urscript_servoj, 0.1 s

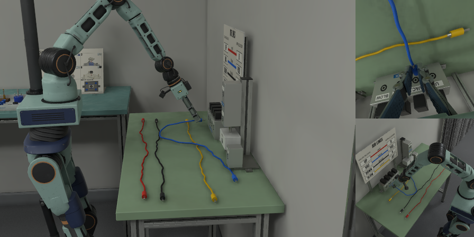R joints -36 44 -21 111 2 0 28, 601 133 922, 50 -5 -87, 10 99 0, 14. Torso joints 440. Base. Camera 225 -1653 1469, 15 94 -29, 99 -16 -1
servoj([-0.6283, 0.7694, -0.3685, 1.9360, 0.0266, 0.0058, 0.4959])
rq_move(228)
set_torso([0.440])
set_base([0.000, 0.000, 0.0000])

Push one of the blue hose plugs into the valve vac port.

servoj([-0.5980, 0.7755, -0.3527, 1.9221, 0.0180, 0.0068, 0.4856])
rq_move(255)
